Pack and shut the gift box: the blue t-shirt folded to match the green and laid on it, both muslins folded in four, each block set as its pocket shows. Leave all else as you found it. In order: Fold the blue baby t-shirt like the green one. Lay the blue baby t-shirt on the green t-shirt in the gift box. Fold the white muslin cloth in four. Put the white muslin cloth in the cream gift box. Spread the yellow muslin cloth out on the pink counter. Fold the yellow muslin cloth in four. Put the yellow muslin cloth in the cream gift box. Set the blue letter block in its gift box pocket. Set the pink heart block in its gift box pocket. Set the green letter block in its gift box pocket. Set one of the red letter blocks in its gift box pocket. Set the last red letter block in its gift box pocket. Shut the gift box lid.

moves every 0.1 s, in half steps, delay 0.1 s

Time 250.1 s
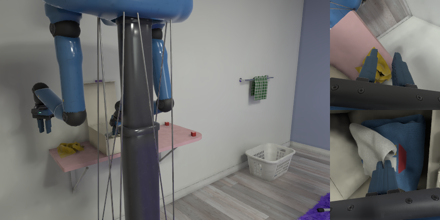C512 R414620623470587539553549430002e499557559 L336594554495600507401494514030e398559502

R505504494
hold
hold
hold
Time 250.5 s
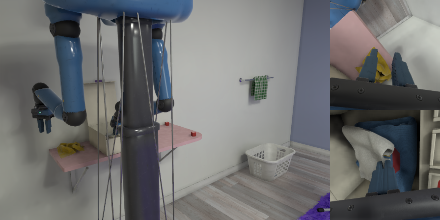C512 R415621622471588537553547429002e499557559 L336594554495600507401494514030e398559502

hold
hold
R497500500
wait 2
R500498500
hold
R501500498500500500510
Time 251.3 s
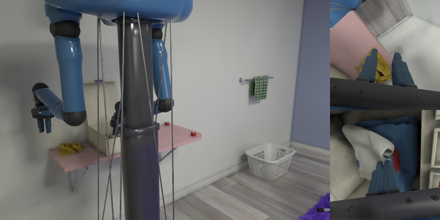C512 R414621622471588537553547430002e498557559 L336594554495600507401494514030e398559502

R501500498497500497506
R500500497494500495511
R500502497491500492500
R500502497489500491512
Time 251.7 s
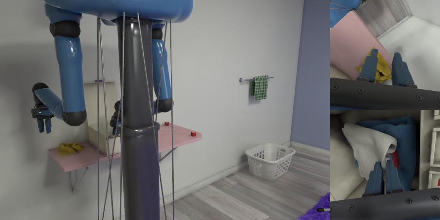C512 R414622622474590534554543428007e497558560 L336594554495600507401494514030e398559502

R501502496488500490500
R501502496488500490508
R501500496486500491500
R502500494488500493500
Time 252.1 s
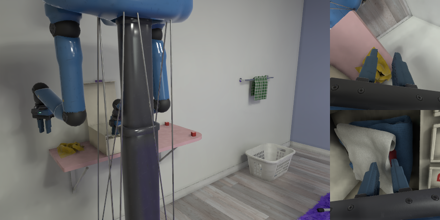C512 R414622621480595526557532425026e492558563 L336594554495600507401494514030e398559502

R505498494491500492500
R506500492491500492500
R506500492491500492500
R508498491491500492500
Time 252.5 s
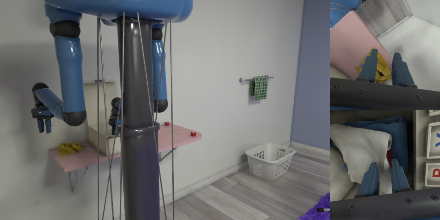C512 R415622619486597518559523423026e490559564 L336594554495600507401494514030e398559502

R509498489491500492500
R509498489492500494500
R506498492495500496500
R505498494497500497500
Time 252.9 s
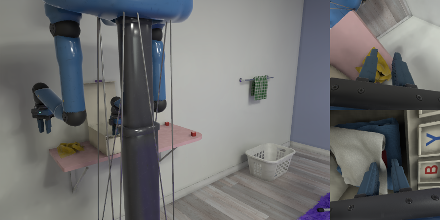C512 R417622617490599512560515421026e489559565 L336594554495600507401494514030e398559502

R504492495
R503486497
R503478497500502500500
R503470497500502500503
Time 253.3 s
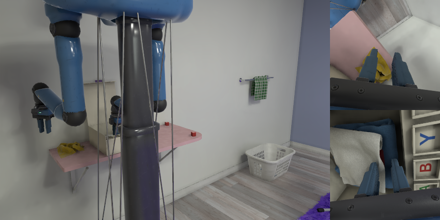C512 R418620616491599511560514421026e489559564 L336594554495600507401494514030e398559502

R501466498498502499500
R501464498500504500504
R501464498
R500466497500504500500
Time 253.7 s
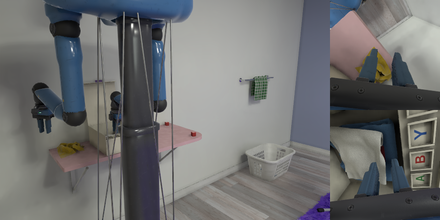C512 R418612616491599511558514420030e489559564 L336594554495600507401494514030e398559502

R495468496499504502500
R491470492499506502500
R483470486500510503500
R475470480500510503500
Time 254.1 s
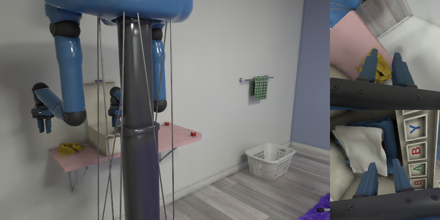C512 R417605614491599511554515417030e489559565 L336594554495600507401494514030e398559502

R472472477500510503500
R474474478500510503500
R477478481500510503500
R483484483502508501500
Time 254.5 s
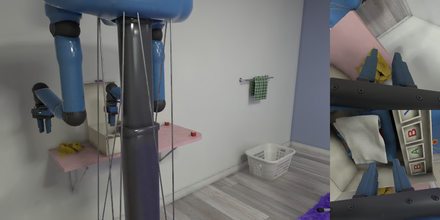C512 R411599610489599513547516413030e486559567 L336594554495600507401494514030e398559502

R489490491
R497496497
hold
hold
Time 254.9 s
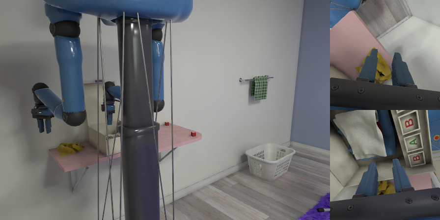C512 R409597608490598514545517412030e486559567 L336594554495600507401494514030e398559502

R485500496499502502500 L503506505498504499500
R469502490499504502500 L507514514498510499500
R459504487498506499500 L509518518498514499500
R454504483498508499500 L509520520497516497500
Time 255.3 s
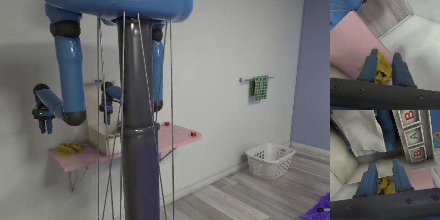C512 R404598606490599514542517411030e482559569 L337597557496600506402495520030e398559503

R448504481499508502500 L511522522496518499500
R446504481499508502500 L512524523496518499500
R443504482497508500500 L512526523495518496500
R443504482497508500500 L511526524497518497500
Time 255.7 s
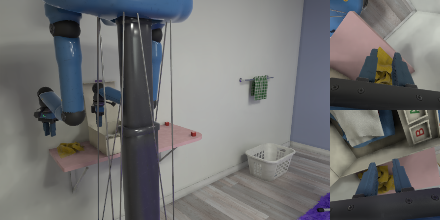C512 R392599602490599513537516408030e472558572 L340602562499600502406498534030e396559505

R444506483497508500500 L511526524497518497500
R446506487496508502500 L511526522497518497500
R451506491496508502500 L509526520498514499500
R457508493497508500500 L509524518500510500500
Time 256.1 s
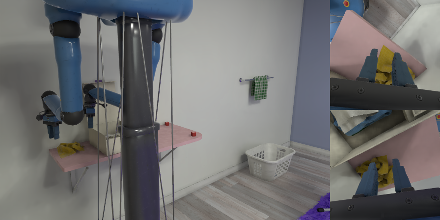C512 R380600600491599511531514406030e462557574 L342608567500600500411500545030e394559507

R461512497495506496500 L509524515500510500500
R463516501494506492500 L504524514500508500500
R463522504490506490500 L503524513500506500500
R465528505487504487500 L503526513500506500500
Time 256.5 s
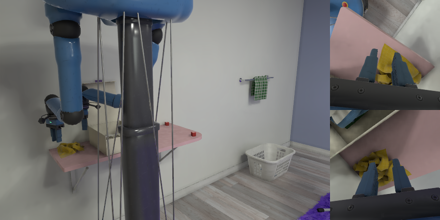C512 R372604599497600507526507404030e451553577 L343614570500600500414500551030e393559508

R471528507490504487500 L503526513500506500500
R479528506493504489500 L503526513502506501500
R488532505497502495500 L504524511
R495536506500500497500 L505524509500504500500
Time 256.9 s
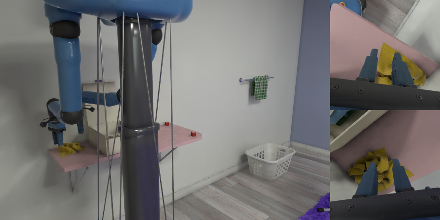C512 R366611601505600501524500403030e441548580 L343620572500600500416500554030e393559509

R498538506 L504522508500504500500
R496540505501500498500 L502522510500504500500
R497542503 L501520508500504500500
R496538502 L501518508
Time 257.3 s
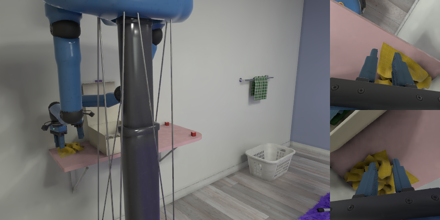C512 R366620602507600501524500403030e437546581 L344625574500600499418500557030e392559511

R497532503 L501516506501502498500
R499526502500500500500 L502512504
R500514500 L500506503502502501500
L502502501
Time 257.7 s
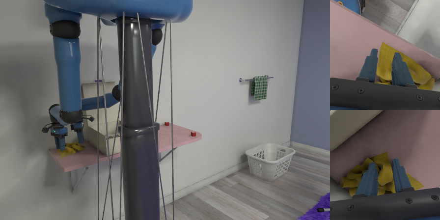C512 R365626602507600501524500403030e435545582 L344627576500600500419500558030e391559511

hold
hold
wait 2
L498498499
L497498500
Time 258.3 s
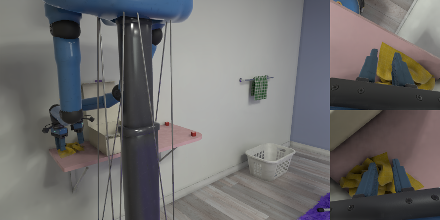C512 R365626602507600501524500403030e435545582 L344627575500600500419500558030e391559511

hold
hold
hold
R500506500 L502506501
R500516500501500498500 L503514503
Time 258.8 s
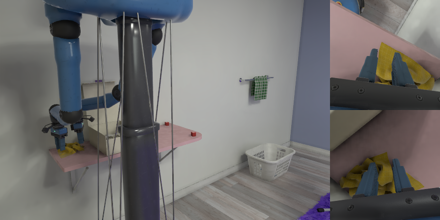C512 R365626602507600502524500403030e435545582 L344627576500600500419500558030e391559512

R501522498 L505518504
R500524497 L505520504
R498524499 L506522502
R498524499 L506524502
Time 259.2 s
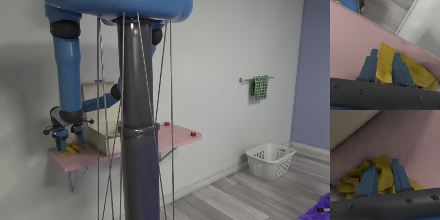C512 R365631602508600502524500403030e432543582 L345632576500600500419500558030e391559512

R501524498 L505522504
R501520498 L503518503
R500516500 L502514501
R500514500 L500514500
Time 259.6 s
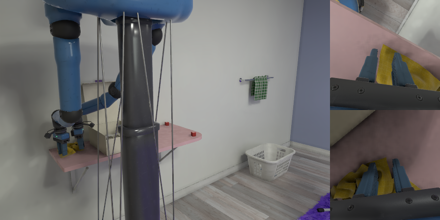C512 R365636602508600502524500403030e429541583 L346636577500600500419500558030e390558513

R500512500 L500512500
R500510500 L500512500498500499500
R500508500 L500508500
R500506500 L500506500
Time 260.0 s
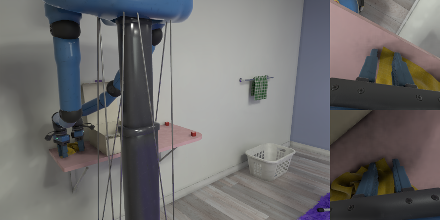C512 R365639602508600502524500403030e427538583 L346639577500600500419501558030e389558514

hold
hold
hold
R502502501498500499496 L500502500500500500497
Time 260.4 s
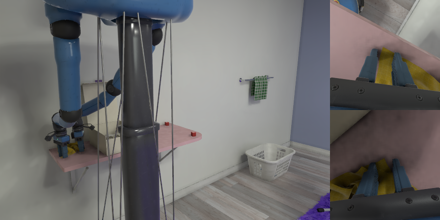C512 R365639602507600502524500403030e426538583 L346640577500600500419500558030e389558514

hold
R500502500500500500494 L501502498500500500494
L500502500
R503502500500498500497
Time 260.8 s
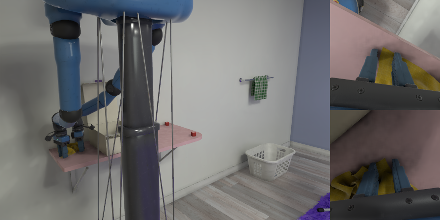C512 R365639602507600502524500403024e426538584 L346640577500600500419500558024e389558514

L500502500498500499497
hold
hold
R500502500498500499497 L498502499500500500497
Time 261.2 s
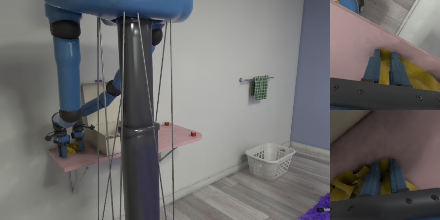C512 R365639602507600502525501403021e427539583 L346640577500600500419500558021e389558514

R502502501
R502502501498500499496 L497502500500500500497
R500502503
R500502503501500498496 L496502502500500500496
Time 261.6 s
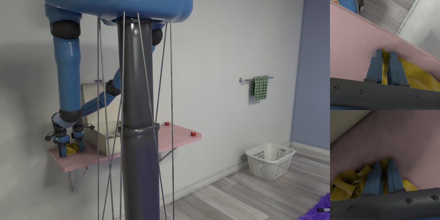C512 R365639602507600502525500403014e425537584 L345640577500600500419500558015e389558514

R499502504 L495502503
R501502506500500500497 L495502503500500500497
R501502506 L495502503
R502502504498500499497 L496502505498500499497
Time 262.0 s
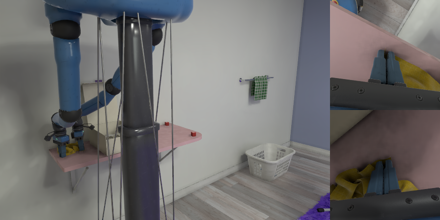C512 R365639603507600502525501403005e425537584 L344640578500600500419500558007e389558515

R499502504 L496502505
R499502504 L496502502500500500500
L496502502
R500502503 L496502502500500500497
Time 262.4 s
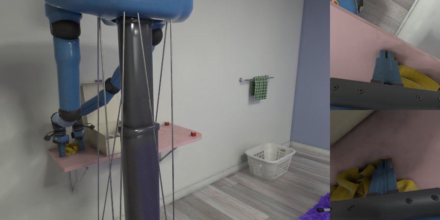C512 R365639604508600502525500403002e423535585 L344640578500600500419500558002e388558516

R500502503500500500504
hold
L499502502500500500504
R502502501
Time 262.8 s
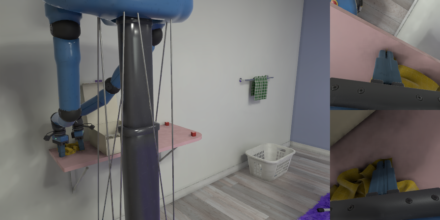C512 R365639604507600502525500403002e423535585 L343640579500600500419500558002e388558516

hold
hold
hold
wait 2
R502498501 L500500500
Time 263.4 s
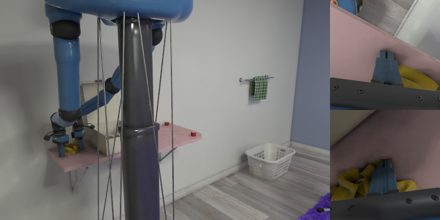C512 R365639604507600502525500403002e423535585 L343640579500600500419500558002e388558516

R502494501500500500500 L498498499
R503488500500500503500 L500496497
R504484498499500504500 L500494497
R504482498499500504500 L501492496
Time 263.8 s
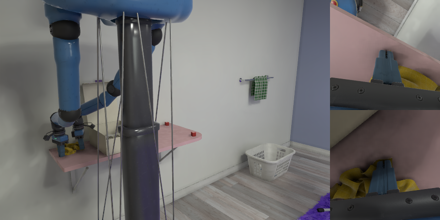C512 R365637604506600502525500403002e430541584 L343639578500600500419500558002e388558516

R501482498499500504500 L501492496
R501484498 L500494497
R501486498497500503500 L498494499
R503488500 L498494499
